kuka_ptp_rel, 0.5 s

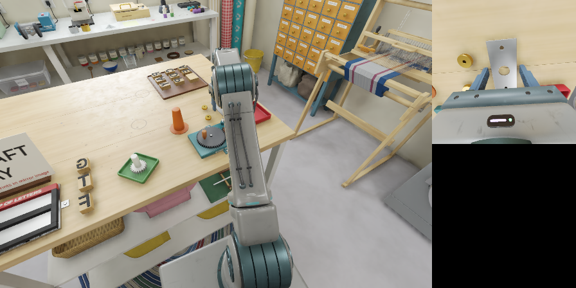R joints 14 52 -8 59 6 71 -27, 681 -198 12, 0 0 -100, 10 -99 0, 68. Torso joints 415. Base. Head -23 47. Camera -18 119 568, 63 -26 -73, -38 -92 0

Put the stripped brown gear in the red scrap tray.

PTP_REL {A1 -0.14, A2 -4.46, A3 -0.12, A4 0.25, A5 -0.46, A6 4.19, A7 0.15}
